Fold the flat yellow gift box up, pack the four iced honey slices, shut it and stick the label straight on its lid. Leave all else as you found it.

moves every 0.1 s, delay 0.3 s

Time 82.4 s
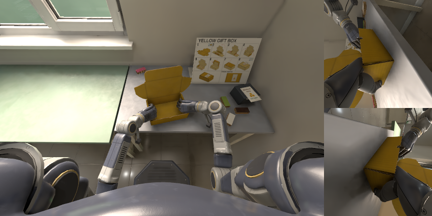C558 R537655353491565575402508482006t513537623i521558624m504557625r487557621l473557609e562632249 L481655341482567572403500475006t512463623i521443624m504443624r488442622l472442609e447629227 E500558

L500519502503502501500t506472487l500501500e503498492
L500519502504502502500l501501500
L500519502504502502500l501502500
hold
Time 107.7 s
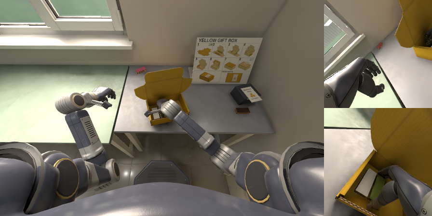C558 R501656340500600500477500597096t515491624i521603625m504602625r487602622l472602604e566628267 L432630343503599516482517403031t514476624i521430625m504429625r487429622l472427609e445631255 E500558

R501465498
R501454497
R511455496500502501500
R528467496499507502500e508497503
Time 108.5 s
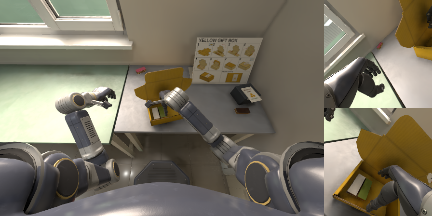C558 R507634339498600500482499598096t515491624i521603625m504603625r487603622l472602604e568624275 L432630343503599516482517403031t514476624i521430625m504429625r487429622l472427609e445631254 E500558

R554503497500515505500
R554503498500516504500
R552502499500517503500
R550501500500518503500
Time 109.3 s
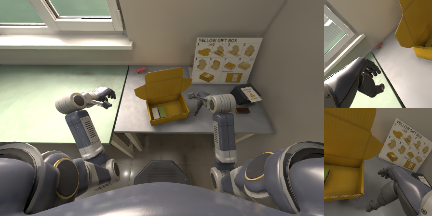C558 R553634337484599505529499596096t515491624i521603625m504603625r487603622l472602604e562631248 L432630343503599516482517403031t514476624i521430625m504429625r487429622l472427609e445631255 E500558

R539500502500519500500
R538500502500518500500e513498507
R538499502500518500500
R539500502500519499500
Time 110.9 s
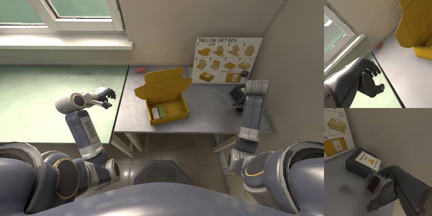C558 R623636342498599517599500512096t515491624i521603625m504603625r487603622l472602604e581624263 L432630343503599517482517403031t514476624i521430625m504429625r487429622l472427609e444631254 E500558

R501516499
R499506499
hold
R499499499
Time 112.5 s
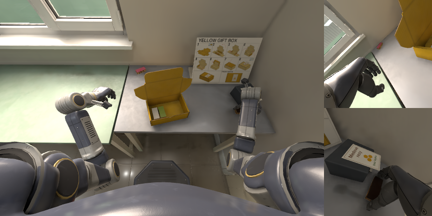C558 R631653343500598518600500500085t515497625i521597626m504597625r487597622l472599605e579625262 L432630343503599517482517403031t514476624i521430625m504429625r487429622l472427609e444631254 E500558

Rt500508501i500498500
Rt500512501i500495501m500495500
R499499499t500513501i500494501
R499497499i500493501m500495500l500499500
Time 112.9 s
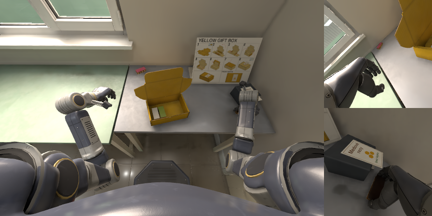C558 R631657343500598517600500500078t516501624i521594626m504593625r487590621l472592608e578626261 L432630343503599517482517403031t514476624i521430625m504429625r487429622l472427609e444631254 E500558

R500493499
R500483500
R499474499m500495500e510495505
R498464499500499500500
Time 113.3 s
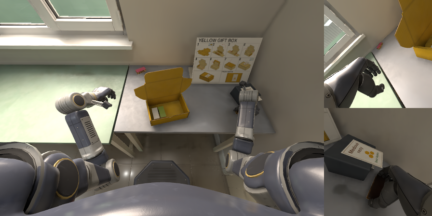C558 R631656342500598517600500500074t516503625i521593626m504593625r487589622l473589609e578626261 L432630343503599516482517403031t514476624i521430625m504429625r487429622l472427609e444631254 E500558

R495458499500497500500
R482462498500492500500
R471470497500486500500
R464483496499483500500
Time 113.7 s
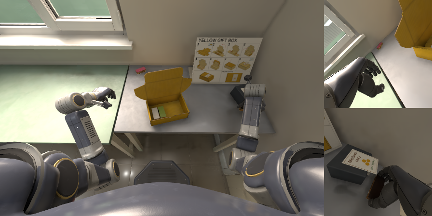C558 R631643342500598518600500501074t516503625i521592626m504592625r487589622l473589609e581624263 L432630343503599516482517403031t514476624i521430625m504429625r487429622l472427609e444631254 E500558

R461494495499482500500
R460499496500481500500
R461500496500481500500
R460501496500481501500e488506486
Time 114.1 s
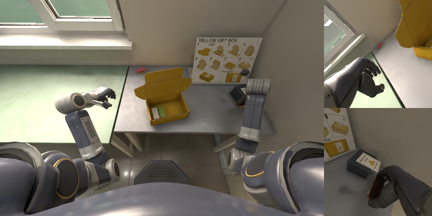C558 R617633342497599516598499522074t516503625i521592626m504592625r487589622l473589609e580625263 L432630343503599516482517403031t514476624i521430625m504429625r487429622l472427609e444631254 E500558

R460500496500481501500e489505487
R461500496500481500500e487505489
R461500496500481500500e487505490
R460501496500481501500e488504490
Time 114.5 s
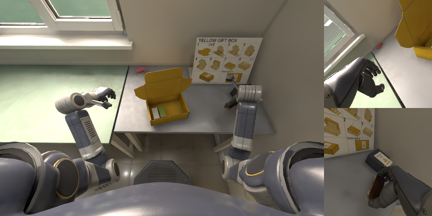C558 R600633340492599515587500549074t516503625i521592626m504592625r487589622l473589609e574628256 L432630343503599516482517403031t514476624i521430625m504429625r487429622l472427609e444631254 E500558

R460500496500481501500
R461500496500481500500
R461500496500481500500
R460501496500481501500
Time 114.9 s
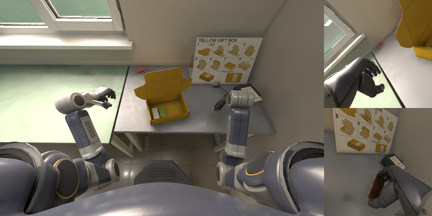C558 R582634339488599512569500573074t516503625i521592626m504592625r487589622l473589609e568630251 L432630343503599516482517403031t514476624i521430625m504429625r487429622l472427609e444631255 E500558

R460500497500481501500
R459500498500482500500
R458500498500482500500
R455500500500481501500
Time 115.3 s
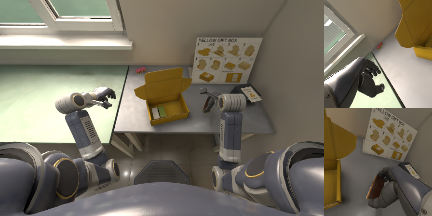C558 R564634338485599508545500589074t516503625i521592626m504592625r487589622l473589609e563631248 L432630343503599516482517403031t514476624i521430625m504429625r487429622l472427609e444631255 E500558

R453500502500481500500e511497513
R450500504500481500500e515496520
R449500505500481501500e515494526
R447500506500482501500
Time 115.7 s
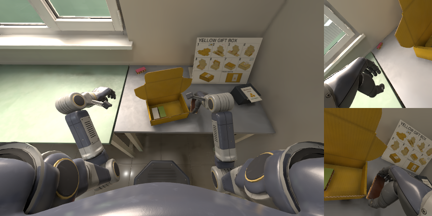C558 R545634338484599503517500598074t516503625i521592626m504592625r487589622l473589609e563631250 L432630343503599517482517403031t514476624i521430625m504429625r487429622l472427609e445631255 E500558

R449499506500483501500
R459499505500486501500
R472499504501490501500
R486499501
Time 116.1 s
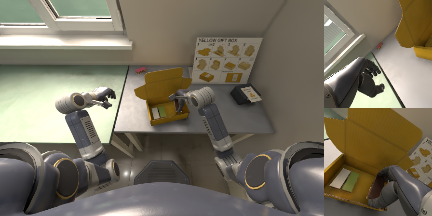C558 R522635341484599498489501599074t516503625i521592626m504592625r487589622l473589609e570628261 L432630343503599516482517403031t514476624i521430625m504429625r487429622l472427609e444631254 E500558

hold
R501499499500500500500
Ri499495500r501498500
hold
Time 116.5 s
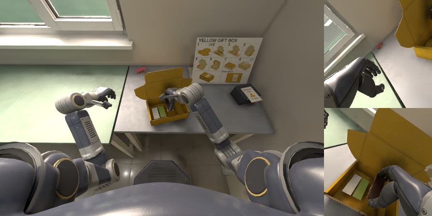C558 R511635342484599496477500597074t516503625i521592626m504592625r487589622l473589609e571626270 L432630343503599516482517403031t514476624i521430625m504429625r487429622l472427609e445631254 E500558

hold
hold
R501500499
hold
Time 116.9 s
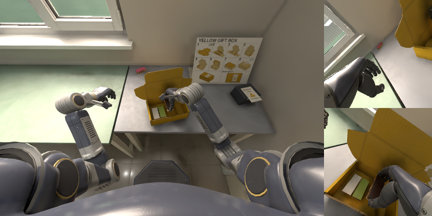C558 R511635342484599496477500597074t516503625i521592626m504592625r487589622l473589609e571626270 L432630343503599516482517403031t514476624i521430625m504429625r487429622l472427609e445631254 E500558

hold
hold
R501512499
R501525498500500501500
R500534497
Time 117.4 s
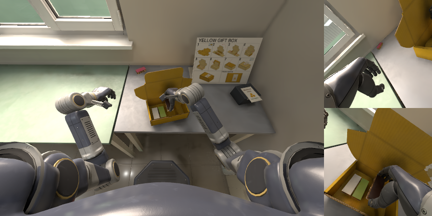C558 R511635342484599496477500597074t516503625i521592626m504592625r487589622l473589609e571626270 L432630343503599516482517403031t514476624i521430625m504429625r487429622l472427609e445631254 E500558

R500536499
R500531499e494505481
R500523499e497503487
R500514499
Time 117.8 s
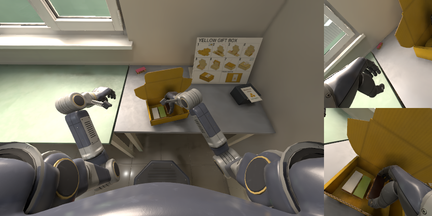C558 R512644342483598495477500597074t516503625i521592626m504592625r487589622l473589609e568629262 L432630343503599516482517403031t514476624i521430625m504429625r487429622l472427609e445631254 E500558

R500508499
hold
hold
Rt499509500i500496500m500497500
